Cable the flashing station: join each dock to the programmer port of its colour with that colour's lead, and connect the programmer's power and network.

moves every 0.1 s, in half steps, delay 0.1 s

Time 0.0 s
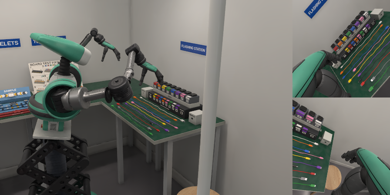C519 R508611638500600501597500524096t515488623i521606624m504606625r487607622l472604602e473594553 L436599752500600500403500475096t515512623i521394624m504394625r487393622l472396602e355611743

hold
R498494499 L498494499
R498482499e494480498 L498482499e502490501
R496466500501500498500e488466500 L496468500501500498500e503478502
R496454500e486458500 L496456500e505468503
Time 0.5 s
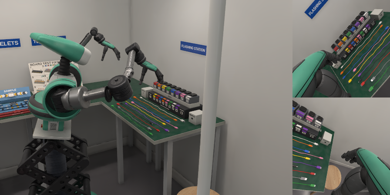C519 R508608638500600501597500524096t515488623i521606624m504606625r487607622l472604602e472591553 L436596752500600500403500475096t515512623i521394624m504394625r487393622l472396602e356609743

R496462500e490462501 L496462500e502470501
R500470500e493468500 L498472499e499472502
R500478500e493472500 L500478500e496476500
R500478500e494474498 L500478500e496476500
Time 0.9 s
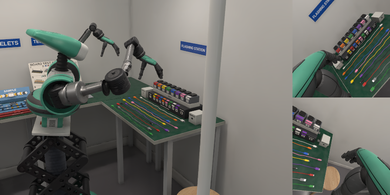C519 R507600638501600501597499524096t515488623i521606624m504606625r487607622l472604602e470584553 L435589751501600500403501475096t515512623i521394624m504394625r487393622l472396602e356603743

R500476500e494474498 L500476500e497474501
R500476500e496474500 L500476500e497474501
R500474500e494472498 L500474500e497472501
R500474500e494470498 L500472500e497472501
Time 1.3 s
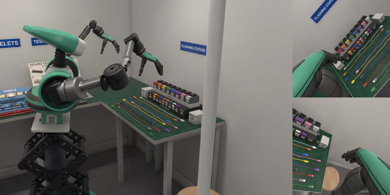C519 R507595638501600501597499524096t515488623i521606624m504606625r487607622l472604602e468578553 L435584752501600500403501475096t515512623i521394624m504394625r487393622l472396602e355598743

R501472498e493468500 L501470498e497470501
R501472498e493468500 L501470498e497470501
R500474500e494470498 L500474500e496472500
R500474500e496470500 L500474500e496472500
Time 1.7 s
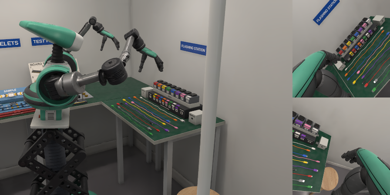C519 R507590638501600501597499524096t515488623i521606624m504606625r487607622l472604602e467572553 L436578751501600500403501475096t515512623i521394624m504394625r487393622l472396602e355592743

R500470500e493466500 L500470500e496468500
R500466500e493464500 L500466500e496464500
R500466500e492462502 L500466500e496462500
R500468500e493464500 L500466500e496464500
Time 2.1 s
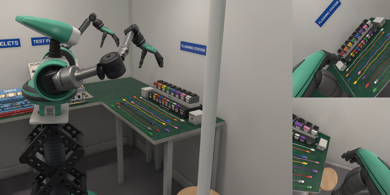C519 R507584638501600501597499524096t515488623i521606624m504606625r487607622l472604602e465565553 L436572751501600500403501475096t515512623i521394624m504394625r487393622l472396602e354585743

R500472500e493466500 L500472500e496466500
R500472500e494466501 L500470500e496466500
R502468501e494464501 L502470501e498464499
R503472499499500502500e494464501 L502470501e498466499
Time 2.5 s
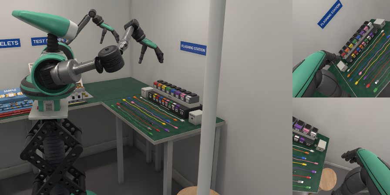C519 R508577638501600501597499524096t515488623i521606624m504606625r487607622l472604602e464558553 L436566752501600500403501475096t515512623i521394624m504394625r487393622l472396602e354577743

R501482498e496470500 L503480499499500502500e497474501
R500494500
hold
L500502500
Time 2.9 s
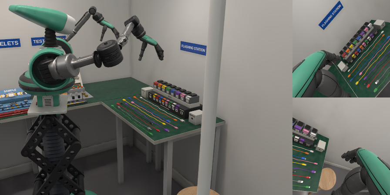C519 R508576638500600500597500524096t515488623i521606624m504606625r487607622l472604602e463554553 L436564751500600500403500475096t515512623i521394624m504394625r487393622l472396602e353574743

hold
hold
B500500501
B502500506
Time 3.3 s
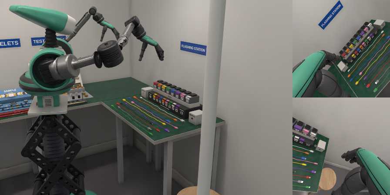C519 R508576638500600500597500524096t515488623i521606624m504606625r487607622l472604602e463554553 L436564752500600500403500475096t515512623i521394624m504394625r487393622l472396602e353574743

B506501514
B510502524
B513503533
B516503541
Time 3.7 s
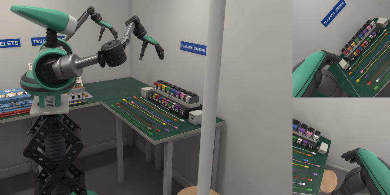C519 R509575647500600501596500529096t515488623i521606624m504606625r487607622l472604602e470554560 L431563756500600500405500469096t515512623i521394624m504394625r487393622l472396602e349574743

B520504549
R500498500 B523505556
B525506563
B527506569
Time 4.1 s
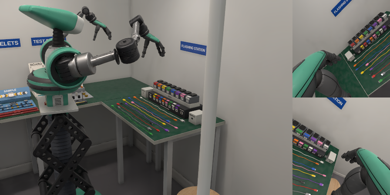C519 R511575671500600500590500544096t515488623i521606624m504606625r487607622l472604602e485554580 L417563767500600500411500455096t515512623i521394624m504394625r487393622l472396602e338574741

B530507575
B532507580
B533508583
B533508586
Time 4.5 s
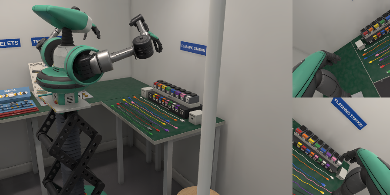C519 R507576707500600500578500562096t515488623i521606624m504606625r487607622l472604602e502554611 L394564779500600500423500436096t515512623i521394624m504394625r487393622l472396602e322574736

B534509588
B535509589
B535509588
L499500502 B535508587
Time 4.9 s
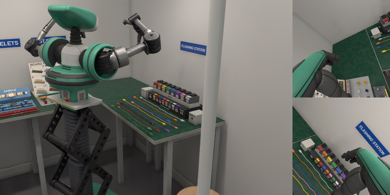C519 R490576748500600500558500582096t515488623i521606624m504606625r487607622l472604602e511554650 L361564787500600500443500418096t515512623i521394624m504394625r487393622l472396602e306574727

B534508585
B533508583
B531508579
B529507574
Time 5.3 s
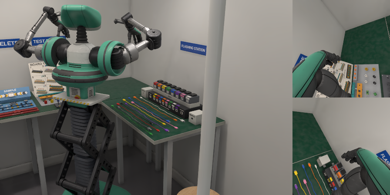C519 R468576778500600500538500593096t515488623i521606624m504606625r487607622l472604602e511554688 L334564786500600500464500407096t515512623i521394624m504394625r487393622l472396602e294574715

B527506569
B524505563
B522505556
B519504548
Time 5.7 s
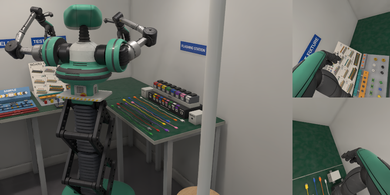C519 R450576795500600500523500597096t515488623i521606624m504606625r487607622l472604602e505554716 L316564782500600500479500402096t515512623i521394624m504394625r487393622l472396602e287574703

B516503540
B512502531
B509502522
B506501514
